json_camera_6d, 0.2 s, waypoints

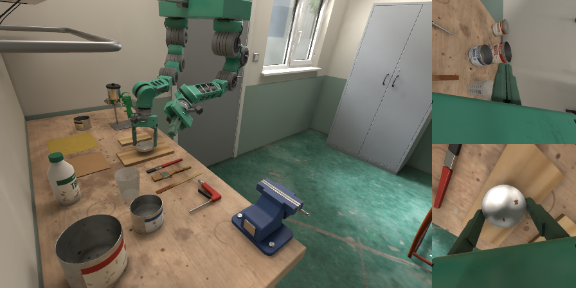R -338 2 1038, -7 97 25, -100 -6 -2, 84. L -153 -27 743, -11 71 -69, -50 -64 -58, 0. Base. Camera 564, 6 -88 -47
{"right": {"position": [-0.338, 0.002, 1.038], "rotation": [0.006, 0.255, -0.967, -0.998, -0.062, -0.022], "gripper": 0.084}, "left": {"position": [-0.153, -0.027, 0.743], "rotation": [0.858, -0.281, -0.429, -0.500, -0.643, -0.580], "gripper": 0.000}, "base": [0.000, 0.000, 0.000]}

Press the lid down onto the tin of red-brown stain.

{"right": {"position": [-0.336, -0.030, 1.021], "rotation": [0.010, 0.257, -0.966, -0.998, -0.061, -0.026], "gripper": 0.062}, "left": {"position": [-0.153, -0.027, 0.743], "rotation": [0.858, -0.282, -0.429, -0.500, -0.643, -0.580], "gripper": 0.000}, "base": [0.000, 0.000, 0.000]}
